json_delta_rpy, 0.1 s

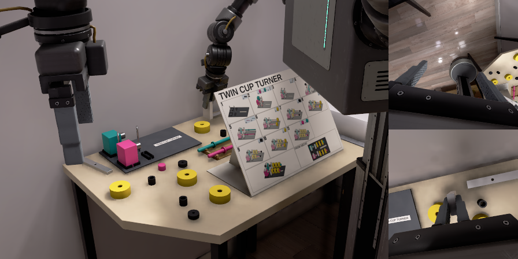R 259 -641 76, 17 -26 -95, -85 -53 -1, 14. L 560 332 439, 0 0 -100, 0 -100 0, 110. Camera 466 846 668, -9 -90 -42, -99 12 -4

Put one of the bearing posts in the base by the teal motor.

{"right": {"position": {"x": 20.6, "y": 11.6, "z": 5.4}, "rotation": {"roll": -0.1, "pitch": -0.8, "yaw": 0.3}, "grip": 0.00}}
